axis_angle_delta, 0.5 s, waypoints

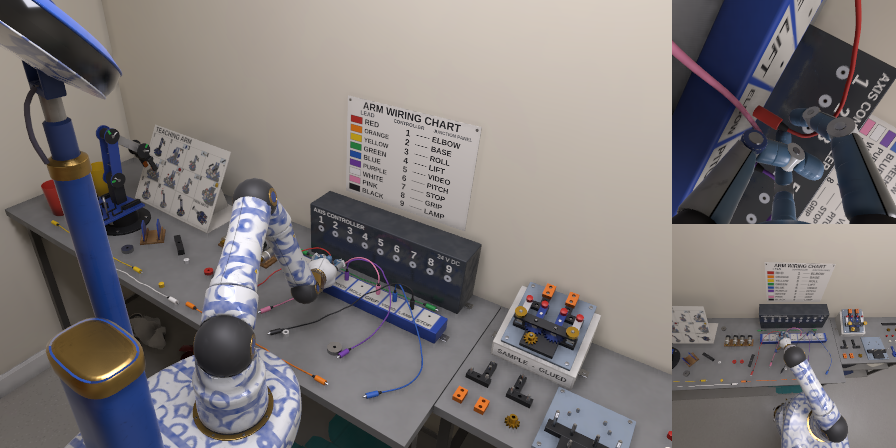R 651 221 876, 87 35 -33, 34 4 94, 24, tips 0 28 102, 14 7 146, -14 7 146. Base. Camera -380 -597 1841, 67 52 -53, 62 -79 1

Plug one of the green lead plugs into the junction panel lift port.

position: -3.1 -2.5 3.0; rotation: -0.61 -0.77 0.18 0.2; gripper: 2.3; thumb: 0.0 0.0 0.0; index: 0.0 0.0 -0.1; middle: 0.0 0.0 0.0
base: 0.0 0.0 0.0
